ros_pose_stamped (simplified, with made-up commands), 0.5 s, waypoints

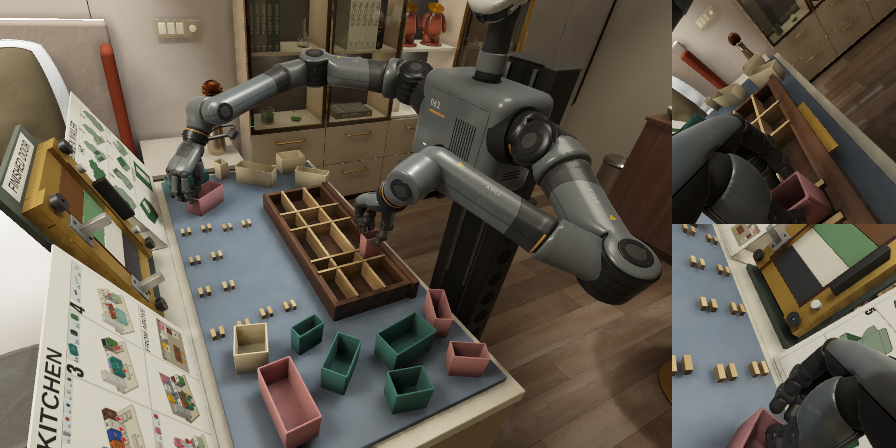R 716 -262 73, 1 2 -100, 75 66 2, 9, tips 17 34 123, 25 59 125, 6 60 124, -13 40 66. L 387 104 112, 3 -1 -100, 1 100 -1, 26, tips 16 -24 124, 25 -67 124, 6 -67 124, -13 -42 59. Base. Camera 826 705 632, -41 -72 -56, -89 45 7
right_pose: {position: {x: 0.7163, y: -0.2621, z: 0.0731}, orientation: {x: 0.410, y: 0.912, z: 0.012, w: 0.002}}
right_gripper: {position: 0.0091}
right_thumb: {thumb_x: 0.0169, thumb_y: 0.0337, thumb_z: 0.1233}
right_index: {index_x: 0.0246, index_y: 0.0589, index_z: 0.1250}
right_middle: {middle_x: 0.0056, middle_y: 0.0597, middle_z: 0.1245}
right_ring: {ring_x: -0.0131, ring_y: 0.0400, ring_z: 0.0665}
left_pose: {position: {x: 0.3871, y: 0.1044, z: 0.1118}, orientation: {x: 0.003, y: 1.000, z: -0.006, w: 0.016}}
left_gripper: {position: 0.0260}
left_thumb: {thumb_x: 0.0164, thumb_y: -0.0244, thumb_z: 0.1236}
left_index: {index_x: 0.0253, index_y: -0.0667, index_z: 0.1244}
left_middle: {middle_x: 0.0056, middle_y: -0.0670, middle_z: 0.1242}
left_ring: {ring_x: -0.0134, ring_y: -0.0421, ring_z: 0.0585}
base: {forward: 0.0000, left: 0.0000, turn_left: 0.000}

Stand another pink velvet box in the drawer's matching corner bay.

right_pose: {position: {x: 0.7167, y: -0.2629, z: 0.0681}, orientation: {x: 0.411, y: 0.912, z: 0.012, w: 0.002}}
right_gripper: {position: 0.0000}
right_thumb: {thumb_x: 0.0169, thumb_y: 0.0402, thumb_z: 0.1229}
right_index: {index_x: 0.0238, index_y: 0.0529, index_z: 0.1242}
right_middle: {middle_x: 0.0056, middle_y: 0.0519, middle_z: 0.1245}
right_ring: {ring_x: -0.0132, ring_y: 0.0400, ring_z: 0.0666}
left_pose: {position: {x: 0.3871, y: 0.1048, z: 0.0760}, orientation: {x: 0.002, y: 1.000, z: -0.006, w: 0.017}}
left_gripper: {position: 0.0106}
left_thumb: {thumb_x: 0.0171, thumb_y: -0.0326, thumb_z: 0.1225}
left_index: {index_x: 0.0253, index_y: -0.0627, index_z: 0.1240}
left_middle: {middle_x: 0.0056, middle_y: -0.0641, middle_z: 0.1232}
left_ring: {ring_x: -0.0134, ring_y: -0.0426, ring_z: 0.0576}
